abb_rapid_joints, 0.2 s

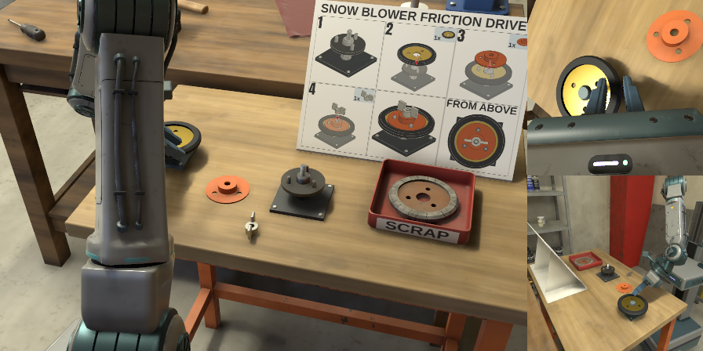R joints -23 32 27 109 -72 51 -32, 534 284 61, 58 -22 -78, -67 -68 -30, 22. Torso joints 458. Camera -225 -336 718, 69 39 -60, 48 -88 -2
MoveAbsJ [-23.1,31.6,26.8,109.0,-71.8,51.3,-32.5], vmax, fine, tool0;
g_MoveTo 22.3;
Set_torso [457.6];

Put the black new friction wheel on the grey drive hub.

MoveAbsJ [-23.3,32.1,26.5,109.1,-72.4,51.0,-31.7], vmax, fine, tool0;
